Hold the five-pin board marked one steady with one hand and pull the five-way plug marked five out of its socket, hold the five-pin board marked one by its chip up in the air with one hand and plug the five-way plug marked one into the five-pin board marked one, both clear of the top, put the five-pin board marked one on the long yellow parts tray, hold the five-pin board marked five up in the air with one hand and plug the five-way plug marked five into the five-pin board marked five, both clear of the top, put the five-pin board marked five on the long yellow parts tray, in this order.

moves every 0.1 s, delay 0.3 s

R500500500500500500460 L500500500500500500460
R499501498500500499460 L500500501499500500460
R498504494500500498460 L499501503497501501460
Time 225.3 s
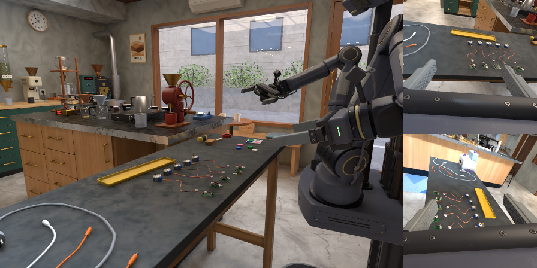C512 R556516526426513434435461566110e668475549 L547529386425529560560492579110e624474411

R495509488500500497500 L498502505493503502500
R492514482500500495460 L497503507490504503460
R489518475500500493460 L495504509487505504460
R487522470500500492472 L494506511485506505460
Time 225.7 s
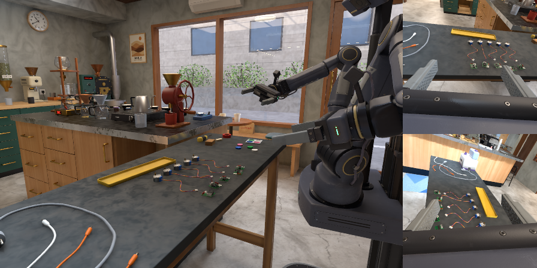C512 R555519523426515434434463566089e667475550 L547529387426532560562497578092e625475412

R485524468500500491500 L494506512484507505460
R485525467500500490500 L494506512484507505473
R486525467500501491500 L494506511484507505500
R486524467500501491500 L494506511484507505500
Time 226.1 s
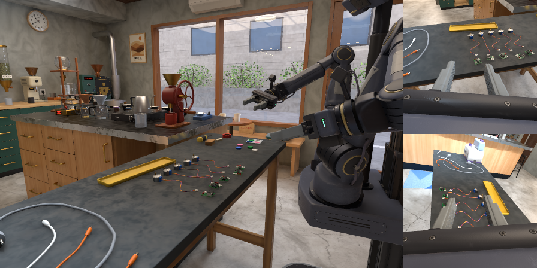C512 R549528510428524434430471565046e658475553 L544532392429540558568518571034e629475413

R486524467500501491500 L494506511484508505500
R485524467500501491500 L494506512484508504500
R485524467501501491500 L494506512485509504500
R486524467501501491500 L495506512485510504500
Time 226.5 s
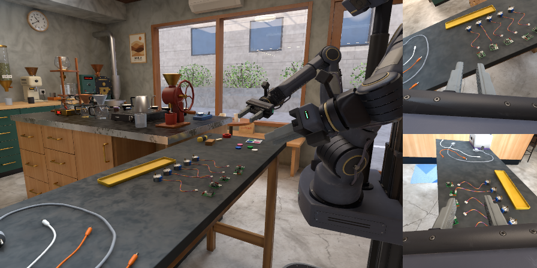C512 R542539495432534435427481566046e643475555 L541535396432548555573539556021e633476414

R486524467500502491500 L495506512485510504500
R485524467500502491500 L494506511485510504500
R487523470501501491500 L494506511485510504500
R489519474501501493500 L494506512485510504500
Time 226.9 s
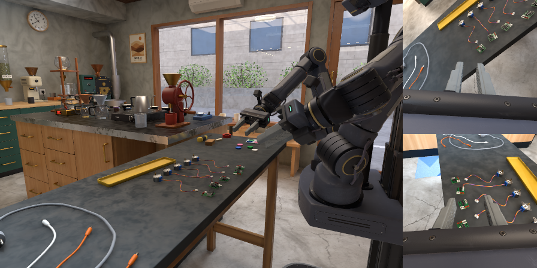C512 R535550480436544436427491567046e625477551 L538538402437557552577554534021e635477413

R492513481500501495500 L495505512485510504500
R495509487500501497500 L495505511486511503500
R498504495500501498500 L495505512487512503500
L495506512487512503500
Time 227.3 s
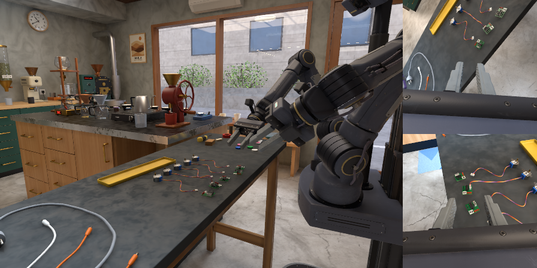C512 R530559468441551438427499568046e612480544 L535541406441565548577563508021e636477413

R501499501 L495506512487512502500
L495506512487513502500
L494505512487513503500
L495505512487513503500
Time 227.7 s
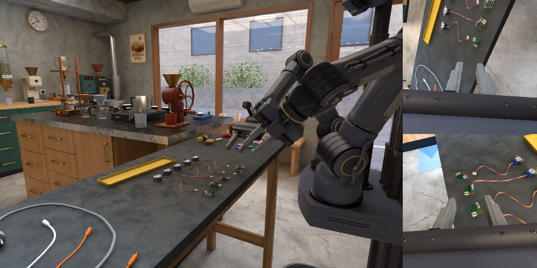C512 R529560467441552438428500569046e611480543 L532544411447573544574565481021e633477411

L495505511487513502500
L495506511488513501500
L494506512489514501500
L494505512489514501500
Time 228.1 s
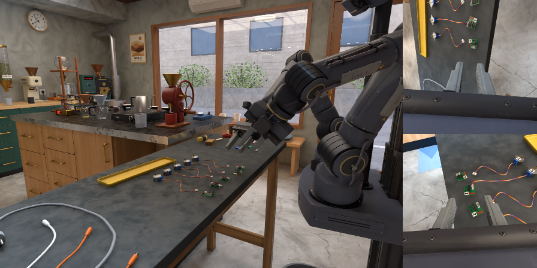C512 R529560467441552438428500569046e611480543 L529546416453579539565561454021e630476409

L495505512489514501500
L495505512489515501500
L494506512489515501500
L495506512490515501500
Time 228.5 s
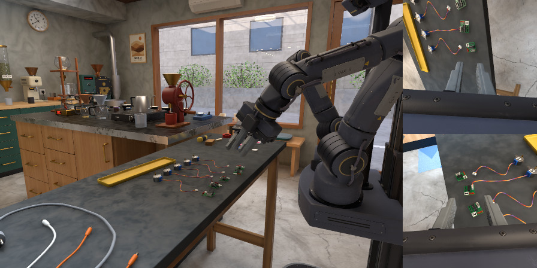C512 R529560467441552438428500569046e611480543 L526549421460585534552551432021e624475408

L495505512490515501500
L495505511490515500500
L495505511490515499500
R501500500 L495506512491516499500
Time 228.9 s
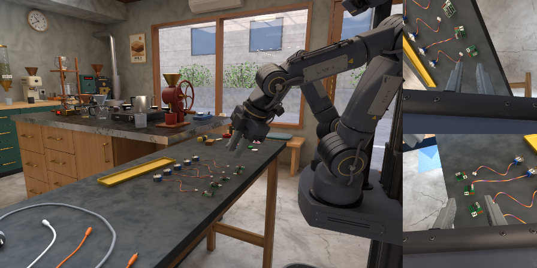C512 R529560467441552438428500569046e611480543 L523552426467590528533539414021e617475407

L495506512492516499500
L495505512492517499500
L495505512492517499500
L495505511492516499500
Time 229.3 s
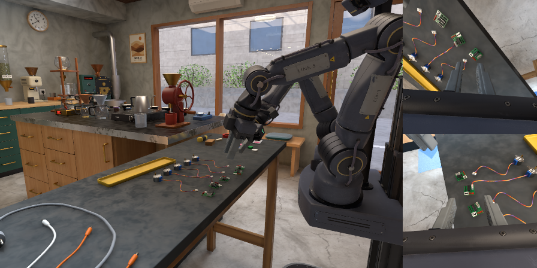C512 R529560467441552438428500569046e611480542 L520555431474594523512526404021e609474406

L495506511492516498500
L494505512492517498500
L495506512493517498500
L495505512494516498500
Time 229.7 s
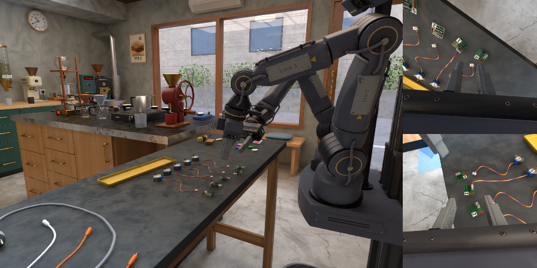C512 R529560467441552438428500569046e611480542 L518558436482597516487514402021e599474407

L495505512494516497500
L495506511494517496500
L494506512495518496500
L494505512495517497500
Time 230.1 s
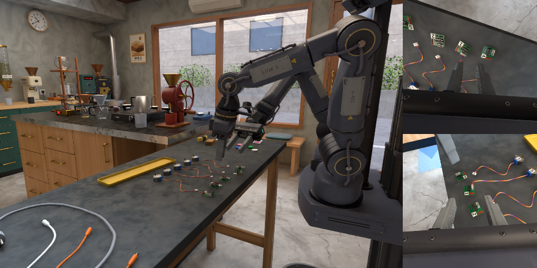C512 R529560467441552438428500569046e611480542 L515560441489599510463506407021e590475409

L496504510495515497500
L496504509495514497500
L497503508496511498500
L499502505498507499500
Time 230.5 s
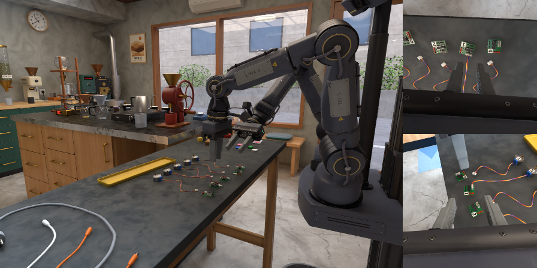C512 R529560467441552438428500569046e611480542 L512563446497600504441502419021e580477412

L500501502499504499500
L500500501
hold
hold
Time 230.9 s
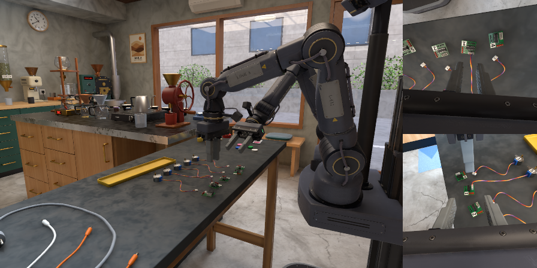C512 R529560467441552438428500569046e611480542 L510564448500600500431500427021e575479414

hold
hold
L502499500
R502498501 L503498501
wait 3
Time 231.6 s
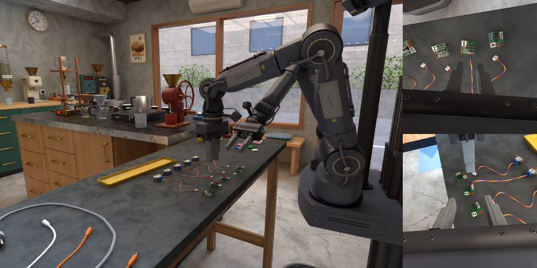C512 R529560467441552438428500569046e611480543 L510564448500600500431500427021e575479414

R499502498 L501503499
R497506495 L501508499
R493512490 L502515498500501501500
R489517486 L502520497
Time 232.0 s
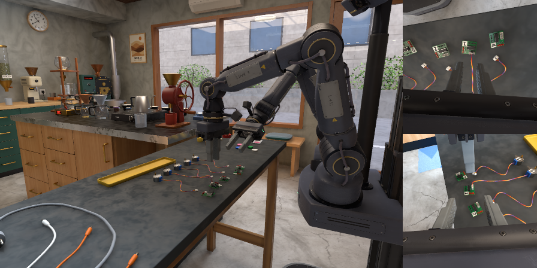C512 R529560467441552438428500569046e611480542 L511564449500600500431500428021e575479414

R486522482 L501522497
R484524480 L500520499
R484524480500501501500 L501515500
R485522482 L501508500
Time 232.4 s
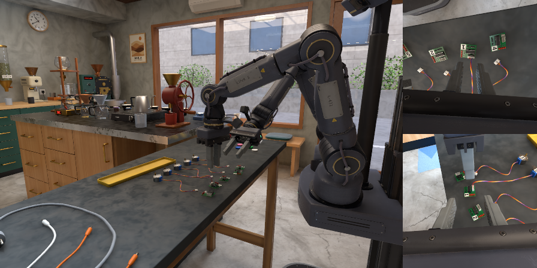C512 R525566462441552438428500569046e604483532 L511572447500600500431500428021e573480414

R488518486 L502502500
R491514490
R495508493
R498504497
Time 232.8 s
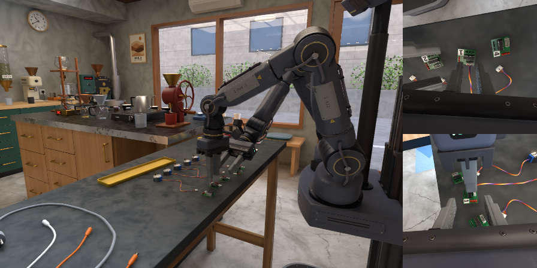C512 R518577453441552439428500569046e595489519 L511578447500600500430500428021e571480414

R499501499
hold
hold
hold
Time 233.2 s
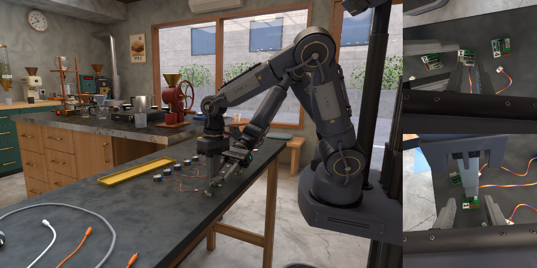C512 R515581451441552439428500570046e593491516 L511578447500600500430500428021e571480414

R500500499 L501502500
R498502497 L501504500
R495505494 L501506500
R493506492 L501508500500500499500
R494506492 L501507500
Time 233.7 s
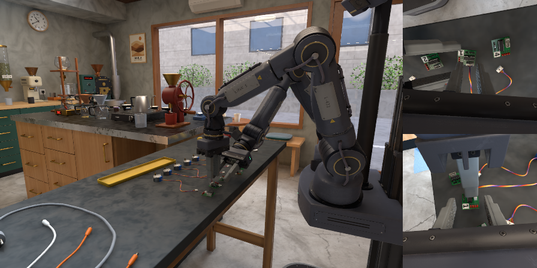C512 R515581450441552439428500570046e592492515 L511578447500600500430500428021e571481414

R495504494 L501504500
R497502496 L501501501
R498501498 L501500501
hold
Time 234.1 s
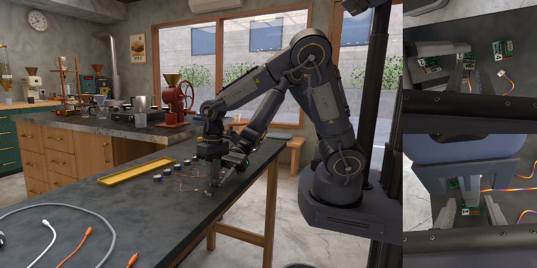C512 R512584447441552439428500570046e589495512 L511582447501600500430501428021e569481415

hold
R501500500500500499477
hold
hold
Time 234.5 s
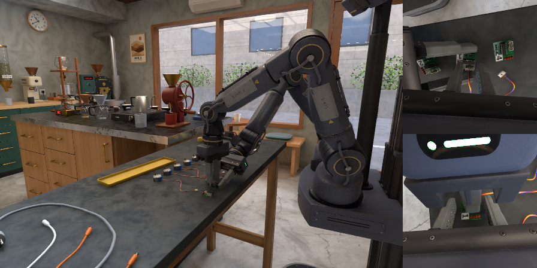C512 R511584446441552439428500570046e589496512 L511582447501600500430501428021e569481415

hold
hold
R503500499500500500500
hold
